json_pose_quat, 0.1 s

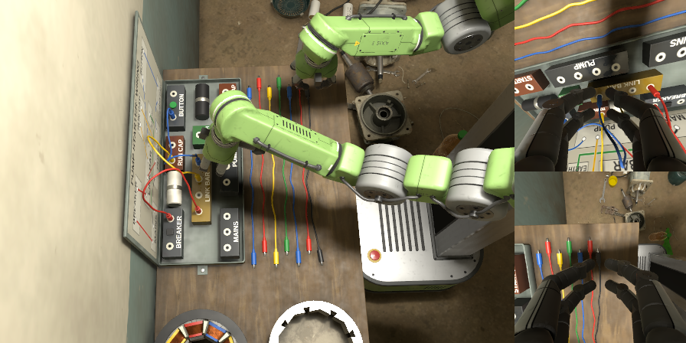R 387 -186 100, 0 -18 -98, -100 -1 0, 13, tips 18 -14 147, 18 14 147, -18 15 147, -18 -14 147. L 621 15 114, 24 -6 -97, 26 97 0, 13, tips 18 14 147, 18 -14 147, -18 -15 147, -18 18 147. Base. Camera 513 462 1274, 1 -33 -94, -100 2 -2
{"right": {"position": [0.387, -0.186, 0.100], "rotation": [0.062, 0.706, -0.702, 0.064], "gripper": 0.013, "thumb": [0.018, -0.014, 0.147], "index": [0.018, 0.014, 0.147], "middle": [-0.018, 0.015, 0.147], "ring": [-0.018, -0.014, 0.147]}, "left": {"position": [0.621, 0.015, 0.114], "rotation": [0.123, 0.129, 0.984, -0.014], "gripper": 0.013, "thumb": [0.018, 0.014, 0.147], "index": [0.018, -0.014, 0.147], "middle": [-0.018, -0.015, 0.147], "ring": [-0.018, 0.018, 0.147]}, "base": [0.000, 0.000, 0.000]}

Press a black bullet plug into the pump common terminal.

{"right": {"position": [0.388, -0.186, 0.099]}, "left": {"position": [0.572, 0.028, 0.135], "rotation": [0.122, 0.134, 0.983, -0.014], "ring": [-0.018, 0.015, 0.147]}}
